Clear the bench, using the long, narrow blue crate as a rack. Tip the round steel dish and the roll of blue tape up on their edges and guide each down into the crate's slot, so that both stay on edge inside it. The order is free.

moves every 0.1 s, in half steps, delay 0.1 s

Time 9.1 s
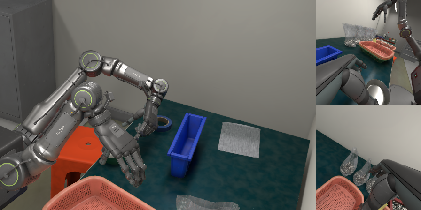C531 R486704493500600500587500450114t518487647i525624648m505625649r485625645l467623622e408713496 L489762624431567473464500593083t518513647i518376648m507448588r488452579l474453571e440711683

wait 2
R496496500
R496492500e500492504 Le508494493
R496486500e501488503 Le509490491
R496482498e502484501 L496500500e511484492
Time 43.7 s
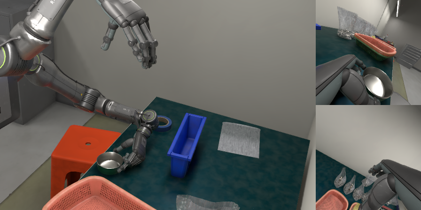C531 R486610493500600500587500450114t518487647i525624648m505625649r485625645l467623622e408620496 L477786603423556469463500593062t518498648i517389649m508448588r489452579l475454571e435757680

Lt501496501i501505501m500500498r500500497l500500498
Li501506501m500500496r500500496l501500497
Lt501493501i501508501
Lt500493500m500500496r500500496l501499497
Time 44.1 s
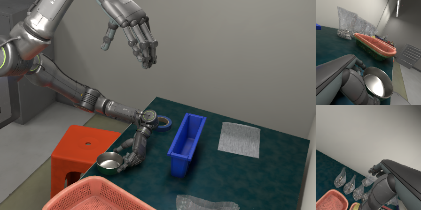C531 R486610493500600500587500450114t518487647i525624648m505625649r485625645l467623622e408620496 L477786603423556469463500593061t518498648i518390649m508448585r489452576l475454569e435757680

Lm500500496l500500497
Lm500500496r500500497l500500497
Lm500500496r499500497l500500497
hold
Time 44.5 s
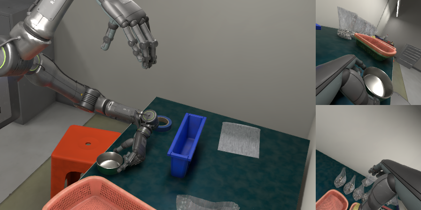C531 R486610493500600500587500450114t518487647i525624648m505625649r485625645l467623622e408620496 L477786603423556469463500593060t518497648i518390649m508448580r489452572l475453565e435757680

L496496498m500499497r500499498l500499498
L493488497
L488478497i500506500m500500499r500498499l500499499
L487472496t501494500
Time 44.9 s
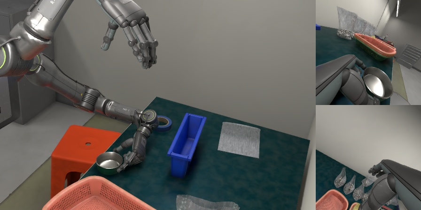C531 R486610493500600500587500450114t518487647i525624648m505625649r485625645l467623622e408620496 L477785603423556469463500593061t518497648i518390649m508447577r489451569l474452563e435757681

L485472495m500500501
L489480495i500505501
hold
L496494498t501493501i500507501l500500501
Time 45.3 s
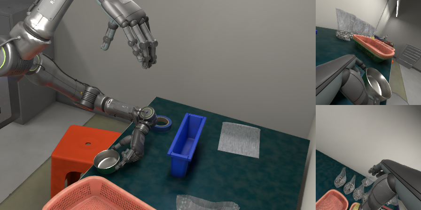C531 R486610493500600500587500450114t518487647i525624648m505625649r485625645l467623622e408620496 L475781602423556469463500593059t518496648i517391649m508447578r488451569l474452562e434756683

hold
hold
hold
L495492497503502493500
L490486493505506485500
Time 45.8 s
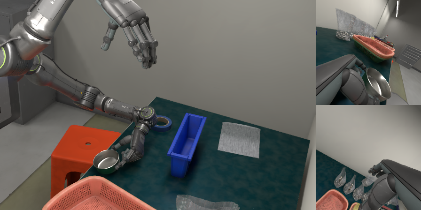C531 R486610493500600500587500450114t518487647i525624648m505625649r485625645l467623622e408620496 L475781602423556469463500593059t518496648i517391649m508447578r488450569l474452563e434756683

L486478489510510474500
L481476484511512468500
L479474483513512464500
L475474483511514463500
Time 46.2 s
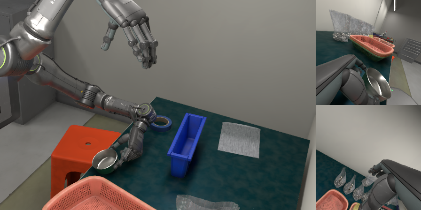C531 R486610493500600500587500450114t518487647i525624648m505625649r485625645l467623622e408620496 L474779601429566475467500595059t518495648i517391650m508447578r488450569l474452563e435754684

L474474485510514461500
L472476484510514461500
L469478485508514461500
L467480486508514461500
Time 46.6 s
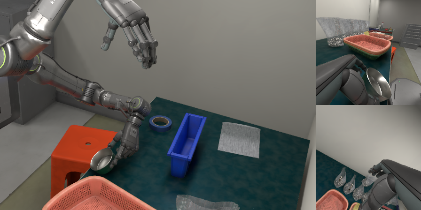C531 R486610493500600500587500450114t518487647i525624648m505625649r485625645l467623622e408620496 L471776599444582486475500597058t518495648i517392650m508447578r488450569l474452563e435752687

L466482488508514461500
L466484488508514461500
L465486490506514461500
L462488491505516462500
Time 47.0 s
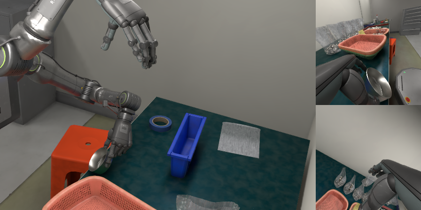C531 R486610493500600500587500450114t518487647i525624648m505625649r485625645l467623622e408620496 L466774597463593494483500599058t518495648i517392650m508447578r488450569l474452563e434751688

L461490492503516462500
L461492494503516462500t499494500i501506500m500500501l501500500
L462494495501514461500
L463496498502514463500
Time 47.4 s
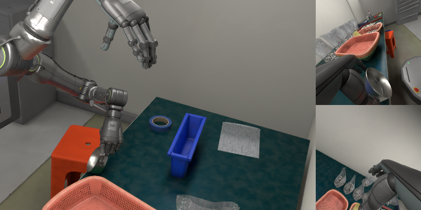C531 R486610493500600500587500450114t518487647i525624648m505625649r485625645l467623622e408620496 L461773596485599499492500600058t518495648i517392649m508447578r488450569l474452563e432752689

L470498499501512470500
L476500499501508476500
L485502499
L491502500501502494500
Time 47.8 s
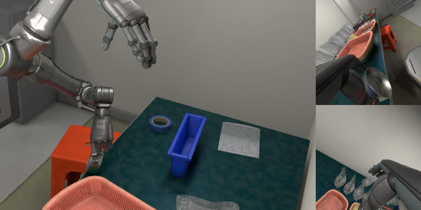C531 R486610493500600500587500450114t518487647i525624648m505625649r485625645l467623622e408620496 L457772595505600500499500600058t517495648i518391649m508447579r488450569l475452563e427755690

hold
hold
hold
L497504501t501495500r500500501
L496508500i500505501m500501501l500500501
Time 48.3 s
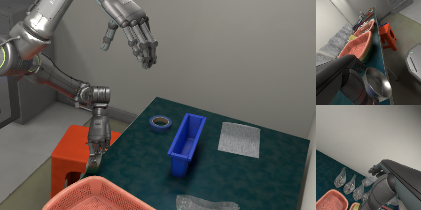C531 R486610493500600500587500450114t518487647i525624648m505625649r485625645l467623622e408620496 L456772595508600500500500600058t517495648i518391649m508447579r488450569l475452563e426756690

L493512501
L493514501t502496501m500500502r500500501
L493514501r500500501l501501501
L493512501t501496500i501506500m500500501r500500502
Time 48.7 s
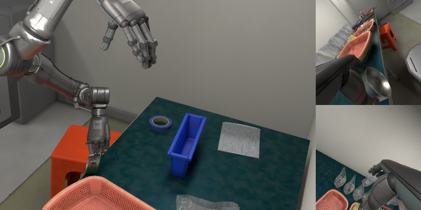C531 R486610493500600500587500450114t518487647i525624648m505625649r485625645l467623622e408620496 L456773595508600500500500600059t517496648i517390649m508448580r488451570l474452564e425757690

hold
Lm500500501l500500501
hold
Lm500500501
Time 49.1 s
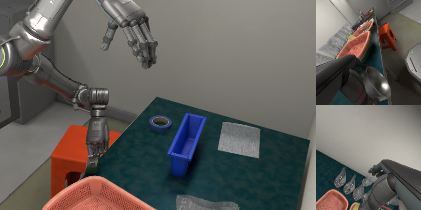C531 R486610493500600500587500450114t518487647i525624648m505625649r485625645l467623622e408620496 L455774595508600500500500600061t518498647i517390648m508447581r489451572l474452566e424758689

L499506502
hold
L497508501
hold
L497510501
L497510501
L497510501
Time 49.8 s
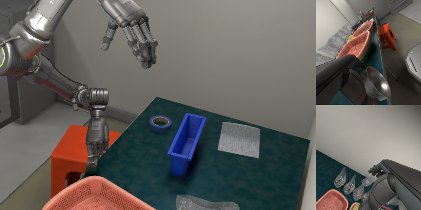C531 R486610493500600500587500450114t518487647i525624648m505625649r485625645l467623622e408620496 L455774595508600500500500600062t518498647i517390648m508448582r489451572l474452566e423758689

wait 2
Lt501491501i501508501m500500501r500501501l501500501
Lt502486501i502514502m500501500r499500500l501500500
Lt502479500i502520501m500500497r499500498l500499498
L497506501t503478500i502522501r500499497
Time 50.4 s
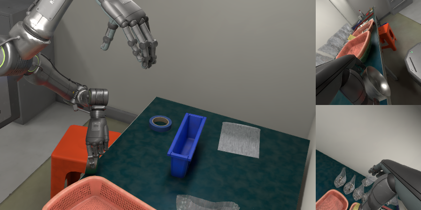C531 R486610493500600500587500450114t518487647i525624648m505625649r485625645l467623622e408620496 L455775595508600500500500600062t517498647i517389649m508448582r488451573l475452566e423759689

Lm500500496r500499497l500499497
Lm500500497r500499497l500499497
Lm500499497r500499497
hold
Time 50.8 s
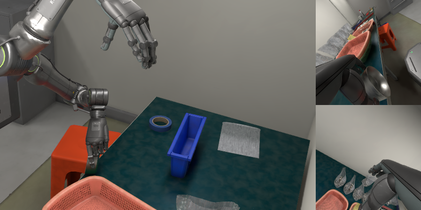C531 R486610493500600500587500450114t518487647i525624648m505625649r485625645l467623622e408620496 L455775595508600500500500600061t517497647i517390649m508448577r488450569l474451562e423759689

L498506504
hold
hold
L497506501
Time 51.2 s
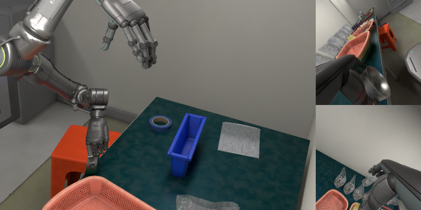C531 R486610493500600500587500450114t518487647i525624648m505625649r485625645l467623622e408620496 L455775595508600500500500600061t517497647i517389649m508447576r488449567l474451561e423758689

L501500503m500500499r499499499l500500499
L507488503
L526476506
L549464508
L571456514500502500500
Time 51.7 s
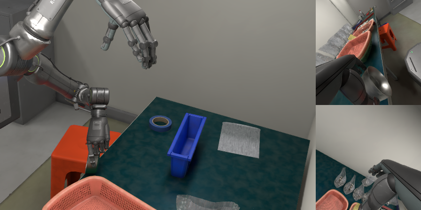C531 R486610493500600500587500450114t518487647i525624648m505625649r485625645l467623622e408620496 L456773596507600500500500600057t518495648i518392649m508447575r488449567l473451561e425756690

L582452524499504497500t501482499i501519499
L590448535500506496500t500486499i500512499
L596444545499506493500t498505501i499495500m500501513r501504512l502503510
L601440549499508493500t498513501i499488501
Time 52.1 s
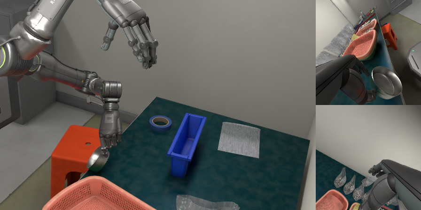C531 R486610493500600500587500450114t518487647i525624648m505625649r485625645l467623622e408620496 L471765600508600500503500600024t519473647i519415649m508447575r488449567l473451561e438736698

L587448545499506493500t499515500i499486500r500502509l501502508
L555466529500504496500t500509500
hold
hold
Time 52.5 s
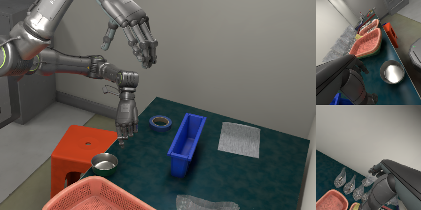C531 R486610493500600500587500450114t518487647i525624648m505625649r485625645l467623622e408620496 L485757607511599499506501600047t518489648i518400649m508448588r488452578l475454571e442724703

hold
L496498498500500500500
Lt500501500i501498501m500500503
L498498499t500507501i503493502m499499518
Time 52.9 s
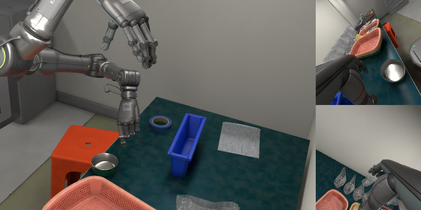C531 R486610493500600500587500450114t518487647i525624648m505625649r485625645l467623622e408620496 L485757607511599499506500600048t518489648i518399649m508448588r488452578l475454571e442724703

Lt500512501i506483501m498479545
Lt501515500i507482499m499443554
Lt501513499i507490499m501434538
Lt500511498i505494498m502459514
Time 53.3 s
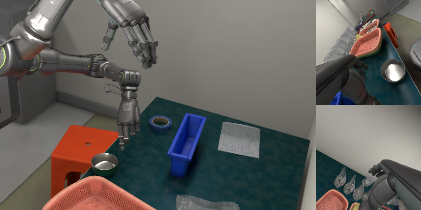C531 R486610493500600500587500450114t518487647i525624648m505625649r485625645l467623622e408620496 L485757607511599499506500600091t518504649i525380650m506410644r488452578l475454571e442724703

Lm501480501
Lm500491499
hold
Lm500497500
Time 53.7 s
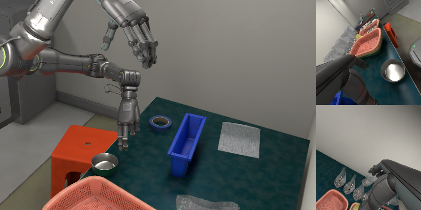C531 R486610493500600500587500450114t518487647i525624648m505625649r485625645l467623622e408620496 L485757607511599499506500600114t518513647i528376648m507376649r488452578l475454571e442724703

L496500498499498506500
L496504498498496517500
L495510496496492527500
L496514494497490534500
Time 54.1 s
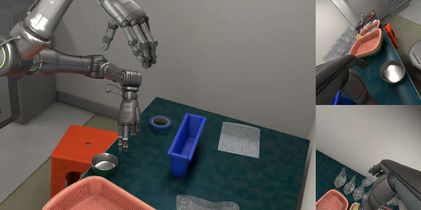C531 R486610493500600500587500450114t518487647i525624648m505625649r485625645l467623622e408620496 L485758607504600498504502600114t518513647i528376648m507375649r488452578l475454571e443726701

L496518494495488538500
L496518494496486540500
L495520496495486542500
L495520496495486542500
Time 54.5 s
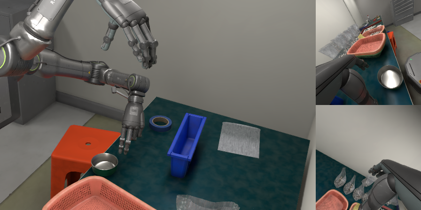C531 R486610493500600500587500450114t518487647i525624648m505625649r485625645l467623622e408620496 L484761606484599495497504600114t518513647i528376648m507375649r488452578l475454571e444731697

L495520496495488542500
L495522496495488542500
L496522494495488542500
L495522496495486542500
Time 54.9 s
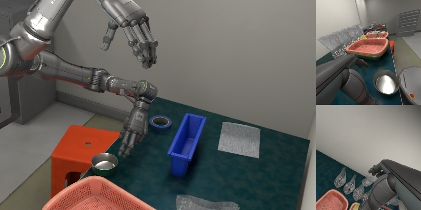C531 R486610493500600500587500450114t518487647i525624648m505625649r485625645l467623622e408620496 L482765605460591490488506599114t518513647i528376648m507375649r488452578l475454571e444738692

L494522495495486542500
L494522495495486542500
L494524495496488540500
L494524495496488540500
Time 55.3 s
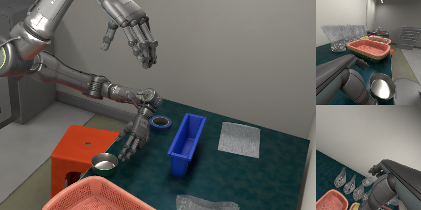C531 R486610493500600500587500450114t518487647i525624648m505625649r485625645l467623622e408620496 L481769604438576482478504597114t518513647i528376648m507375649r488452578l475454571e443745686

L494522495496488540500
L493520497495488538500
L495516497497490530500
L495512497498494521500
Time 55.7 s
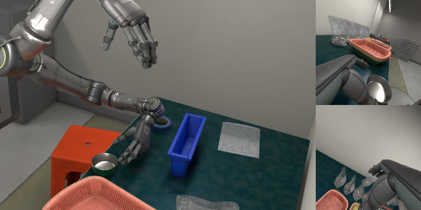C531 R486610493500600500587500450114t518487647i525624648m505625649r485625645l467623622e408620496 L479772603424560476471501596114t518513647i528376648m507375649r488452578l475454571e442751682

L496506498
L496502498500498504500
hold
hold
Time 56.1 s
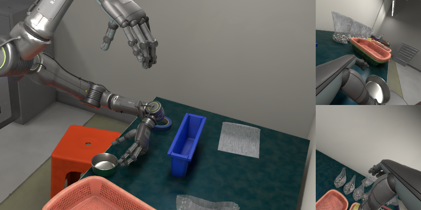C531 R486610493500600500587500450114t518487647i525624648m505625649r485625645l467623622e408620496 L479773602421556475469500595114t518513647i528376648m507375649r488452578l475454571e441752681

hold
L494514499
L488534497
L483554494
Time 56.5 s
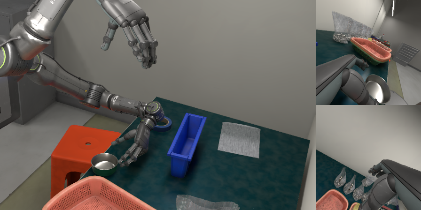C531 R486610493500600500587500450114t518487647i525624648m505625649r485625645l467623622e408620496 L479774603421556474469500595114t518513647i528376648m507375649r488452578l475454571e441752681

L479560492
L476552490
L471538490
L467520491
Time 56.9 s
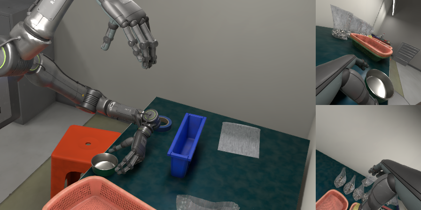C531 R486610493500600500587500450114t518487647i525624648m505625649r485625645l467623622e408620496 L476784601421556474469500595114t518513647i528376648m507375649r488452578l475454571e437757678

L465508490
L469502491
L475500492
L485498495
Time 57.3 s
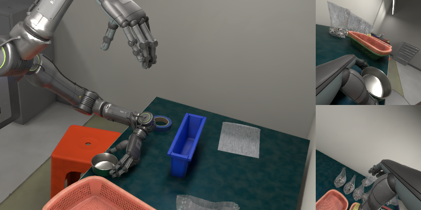C531 R486610493500600500587500450114t518487647i525624648m505625649r485625645l467623622e408620496 L470786600421556474469500595114t518513647i528376648m507375649r488452578l475454571e433760679

hold
hold
Lt500496501i500505501m500502500
Lt500492501i500508501m500505500
Lt500490501i500511501m500508500
